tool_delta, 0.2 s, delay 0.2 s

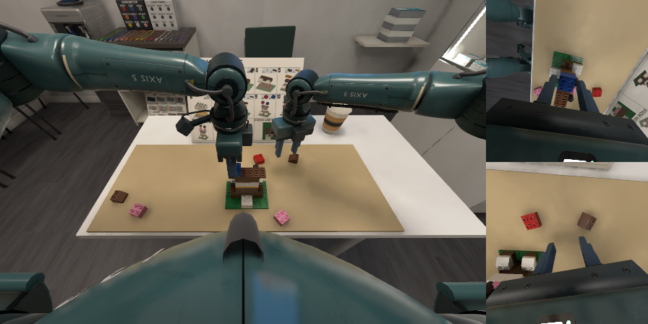R 138 397 392, 1 100 0, 96 0 29, 46. L -26 330 277, 0 100 0, -1 0 100, 40. Base. Head 0 49. Camera 1214, 0 75 66, 100 0 0

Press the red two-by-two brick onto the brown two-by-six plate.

R539441518 L562488487500500508507 E500500
